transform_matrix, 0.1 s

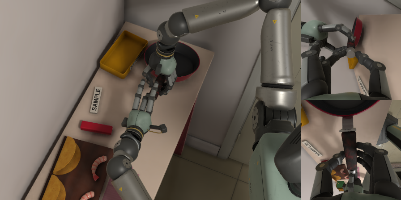R 393 -482 983, 8 21 -97, -95 32 0, 24, tips 0 -22 145, 23 20 146, 0 20 146, -23 21 146. L 418 -409 992, -30 -92 -24, -11 28 -95, 21, tips 0 20 144, 23 -77 145, 0 -18 146, -23 -78 145. Base. Camera 487 479 2426, -4 -53 -85, -100 -3 7
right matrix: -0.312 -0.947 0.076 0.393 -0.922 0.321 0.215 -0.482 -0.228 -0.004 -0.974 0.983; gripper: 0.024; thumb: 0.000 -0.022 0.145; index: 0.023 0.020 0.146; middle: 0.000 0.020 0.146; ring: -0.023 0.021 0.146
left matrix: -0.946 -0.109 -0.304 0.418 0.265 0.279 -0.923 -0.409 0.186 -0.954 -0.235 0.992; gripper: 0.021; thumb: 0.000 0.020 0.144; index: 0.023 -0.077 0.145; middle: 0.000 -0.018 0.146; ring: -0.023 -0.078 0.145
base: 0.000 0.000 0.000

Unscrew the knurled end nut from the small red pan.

right matrix: -0.312 -0.947 0.078 0.393 -0.922 0.321 0.215 -0.482 -0.228 -0.005 -0.974 0.984; gripper: 0.009; thumb: 0.000 0.004 0.134; index: 0.023 0.006 0.140; middle: 0.000 0.005 0.141; ring: -0.023 0.005 0.141
left matrix: -0.805 -0.508 -0.305 0.417 0.119 0.366 -0.923 -0.409 0.581 -0.780 -0.234 0.991; gripper: 0.006; thumb: 0.000 0.005 0.138; middle: 0.000 0.005 0.136
